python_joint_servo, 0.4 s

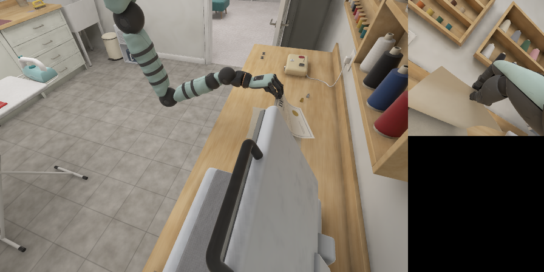R joints -151 9 114 16 -37 -8, -512 345 1060, -56 49 -67, -50 45 74, 0, tips 15 39 125, 21 50 126, 5 48 126, -11 47 122, -28 48 110. Torso joints 372. Base. Camera 44 938 1592, -23 -66 -72, -93 36 -4
arm.servo_j([-2.639, 0.162, 1.982, 0.276, -0.646, -0.138])
arm.gripper.move(0.000)
arm.move_thumb(0.015, 0.039, 0.125)
arm.move_index(0.021, 0.050, 0.126)
arm.move_middle(0.005, 0.048, 0.126)
arm.move_ring(-0.011, 0.047, 0.122)
arm.move_little(-0.028, 0.048, 0.110)
torso.move(0.372)
base.move(0.000, 0.000, 0.000)

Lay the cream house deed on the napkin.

arm.servo_j([-2.630, -0.032, 2.008, 0.241, -0.514, -0.079])
arm.move_thumb(0.016, 0.055, 0.120)
arm.move_index(0.020, 0.041, 0.122)
arm.move_middle(0.005, 0.044, 0.124)
arm.move_ring(-0.011, 0.048, 0.122)
